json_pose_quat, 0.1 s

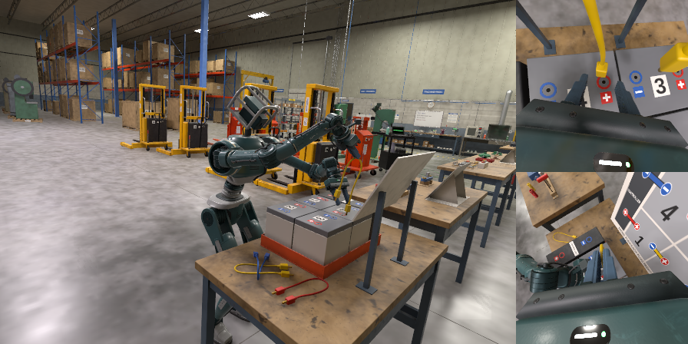R 632 1 491, 38 61 -69, 85 -53 0, 6. L 599 14 259, 54 -33 -77, -54 -84 -2, 50. Base. Camera 951 -1307 665, -53 82 -22, 83 55 7
{"right": {"position": [0.632, 0.001, 0.491], "rotation": [0.189, -0.806, -0.445, -0.342], "gripper": 0.006}, "left": {"position": [0.599, 0.014, 0.259], "rotation": [0.087, 0.902, -0.270, 0.327], "gripper": 0.050}, "base": [0.000, 0.000, 0.000]}

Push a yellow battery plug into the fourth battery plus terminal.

{"right": {"position": [0.631, 0.000, 0.490], "rotation": [0.189, -0.806, -0.445, -0.341], "gripper": 0.000}, "left": {"position": [0.598, 0.013, 0.255], "rotation": [0.087, 0.901, -0.270, 0.327]}}
